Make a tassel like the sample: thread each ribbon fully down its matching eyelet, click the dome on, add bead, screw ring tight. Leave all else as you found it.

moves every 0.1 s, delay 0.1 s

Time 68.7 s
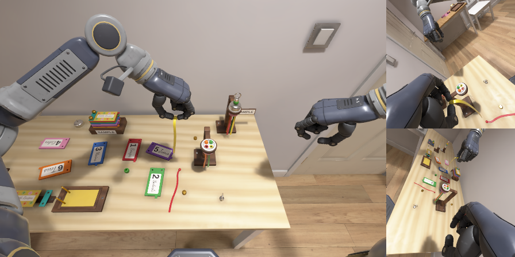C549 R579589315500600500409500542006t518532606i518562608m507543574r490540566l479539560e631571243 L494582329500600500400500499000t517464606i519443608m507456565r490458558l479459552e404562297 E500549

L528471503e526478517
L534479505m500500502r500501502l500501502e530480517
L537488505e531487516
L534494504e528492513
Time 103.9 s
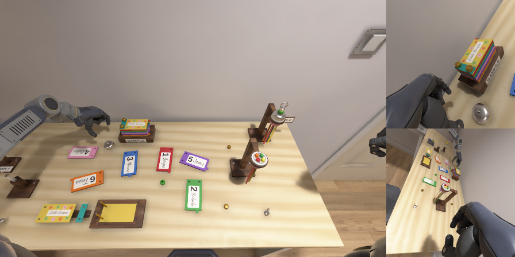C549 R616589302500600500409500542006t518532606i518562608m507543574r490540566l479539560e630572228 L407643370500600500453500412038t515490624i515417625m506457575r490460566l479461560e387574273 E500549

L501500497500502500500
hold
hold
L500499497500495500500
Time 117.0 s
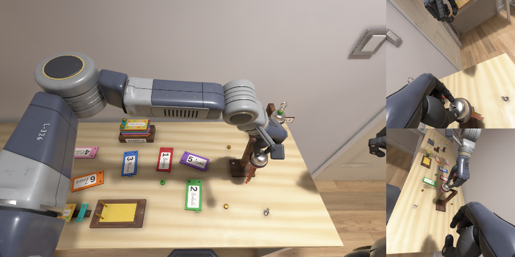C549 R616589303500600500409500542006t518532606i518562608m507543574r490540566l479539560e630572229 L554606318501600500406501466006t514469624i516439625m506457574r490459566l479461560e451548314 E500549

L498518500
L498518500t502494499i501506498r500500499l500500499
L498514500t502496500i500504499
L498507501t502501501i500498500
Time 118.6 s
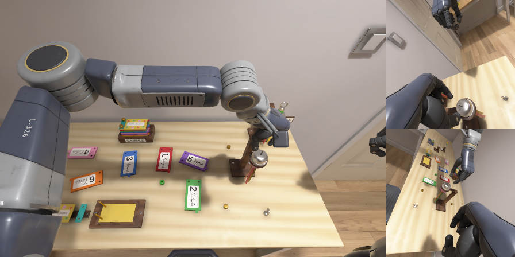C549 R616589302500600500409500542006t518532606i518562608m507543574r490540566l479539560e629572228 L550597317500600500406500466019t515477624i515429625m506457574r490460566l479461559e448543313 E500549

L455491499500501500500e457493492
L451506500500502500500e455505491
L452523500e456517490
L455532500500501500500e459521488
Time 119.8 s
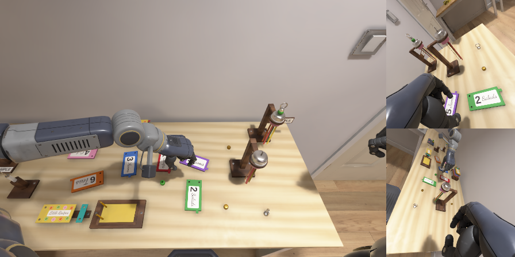C549 R616589302500600500409500542006t518532606i518562608m507543574r490540566l479539560e630572228 L493629318500600500404500472020t515478624i515429625m506457574r490460566l479461559e396562290 E500549

L461531500500501500500
L469525500
L478517499500501501500
L488508500
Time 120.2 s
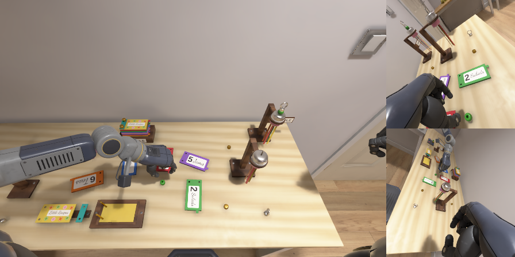C549 R616589302500600500409500542006t518532606i518562608m507543574r490540566l479539560e630572228 L478642318500600500404500473020t515478624i515429625m506457574r490460566l479461559e388570277 E500549

L497502500
L500500499500500500500
hold
L499501499
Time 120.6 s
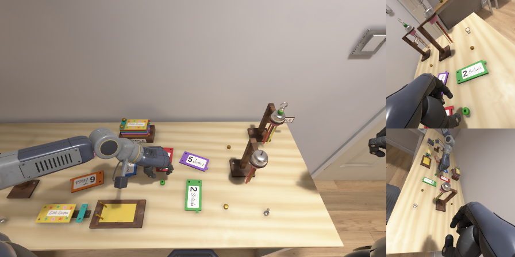C549 R616589302500600499409500542006t518532606i518562608m507543574r490540566l479539560e630572228 L476643318500600500403500474020t515478624i515429625m506457574r490460566l479461559e387571275 E500549

L499508499
L499516500
L499520500e503509502
L499521499
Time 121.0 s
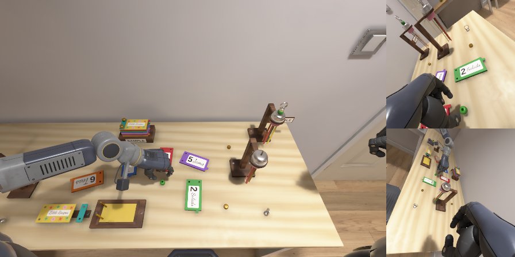C549 R616589302500600500409500542006t518532606i518562608m507543574r490540566l479539560e630572228 L476648319500600500403500474020t515478624i515429625m506457574r490460566l479461559e387574275 E500549

L499519499
L499516499
L499514500
L499513499
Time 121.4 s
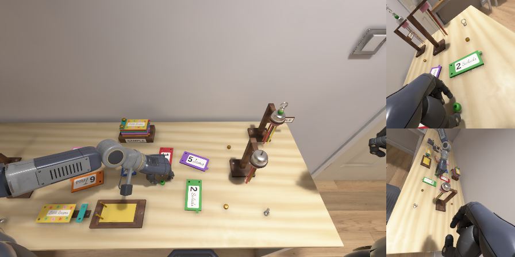C549 R616589302500600500409500542006t518532606i518562608m507543574r490540566l479539560e630572228 L476656318500600500403500474020t515478624i515429625m506457574r490460566l479461559e389578275 E500549

L499508499
hold
hold
Lt500496500i500503500
Lt500495500i500504500
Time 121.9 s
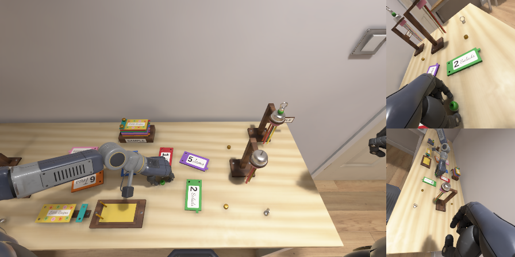C549 R616589302500600500409500542006t518532606i518562608m507543574r490540566l479539560e630572228 L475659319500600500403500474020t515478624i515429625m506457574r490460566l479461559e389580275 E500549

hold
Lt500495500i500504500
Li500504500
Lt500495500i500504500
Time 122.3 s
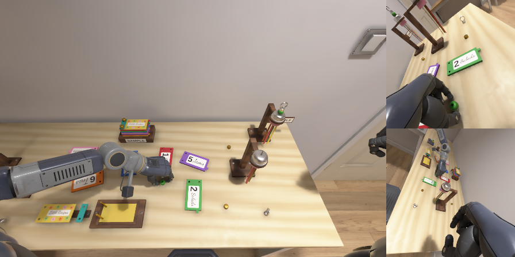C549 R616589302500600500409500542006t518532606i518562608m507543574r490540566l479539560e630572228 L475659319500600500403500474014t515474625i515433625m506457574r490460566l479461559e389580275 E500549

L500501499t500495500i500505500
Lt500495500i500505500
Lt500494499i500505500
Lt500493499i500505500
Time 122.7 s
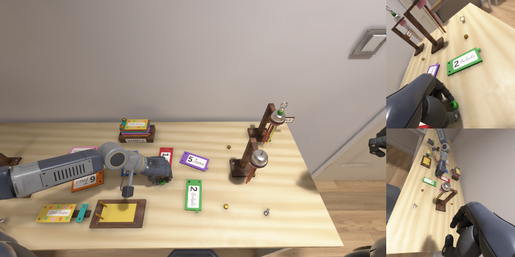C549 R616589302500600500409500542006t518532606i518562608m507543574r490540566l479539560e630572228 L475659319500600500404500474009t515471625i515438625m506457574r490460566l479461559e389580275 E500549

Lt500497499i500502500
Lt501494498i501504498m500500499r500500499
Lt501489497i501508497m500500497r500500497l500500498
hold
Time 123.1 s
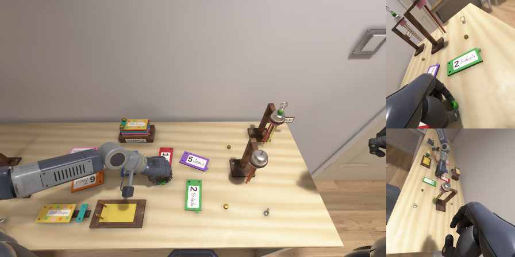C549 R616589302500600500409500542006t518532606i518562608m507543574r490540566l479539560e630572228 L476659319500600500403500474006t515469624i516439625m506457574r490459566l479461559e389580275 E500549

Lt501491498m500500497r500500497l501500497
Lm500500497r500500497
Lm500500497r500500497l501499498
Lm500500497r500500497l500500498
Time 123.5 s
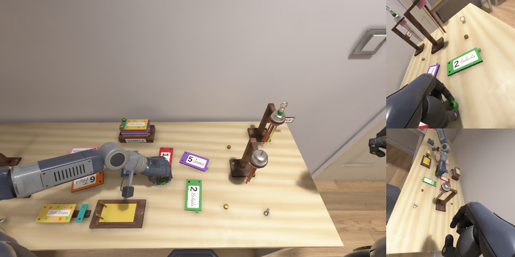C549 R616589302500600500409500542006t518532606i518562608m507543574r490540566l479539560e630572228 L476659319500600500404500474006t515469624i515439625m507456570r490460562l479461556e389580275 E500549

hold
L499499499m500500497r500500497l500500498
L499491499
L500480499m500500497r500499498l500499498e497487502
L502469499e495480503
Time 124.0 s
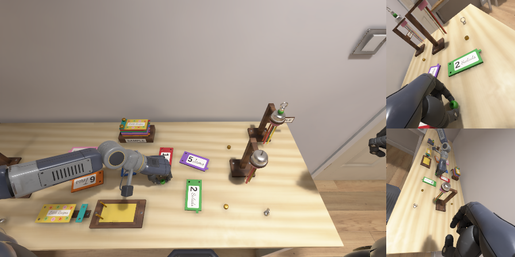C549 R616589302500600499409500542006t518532606i518562608m507543574r490540566l479539560e630572228 L476656318500600500403500474006t515468624i515439625m507456566r490460558l479460553e389580274 E500549

L506463499e498479506
L519463498m500499498r499499499l500499499e505479516
L532465498e512479526
L539467499e518482531
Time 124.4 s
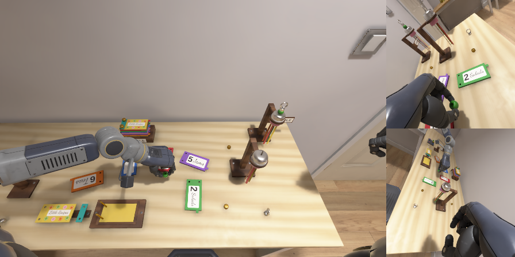C549 R616589302500600500409500542006t518532606i518562608m507543574r490540566l479539560e630572228 L482641318500600500403500474006t515468624i515439625m507456563r490459557l478459551e389570278 E500549

L541467499r500499499e522482532
L541466498e525482531
L540467498e530483530
L540467498e531483528
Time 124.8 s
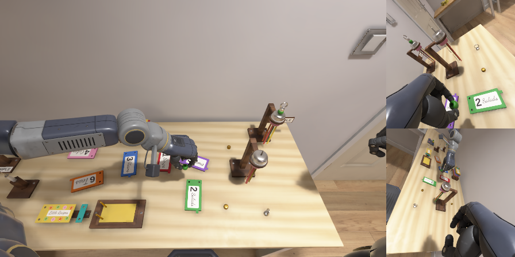C549 R616589302500600499409500542006t518532606i518562608m507543574r490540566l479539560e630572228 L500626318500600500403500474006t515468624i515439625m507455562r490458556l478459551e399562292 E500549

L540467498e533482525
L541467498e536481523
L541466498e536482520
L540466498e538484517
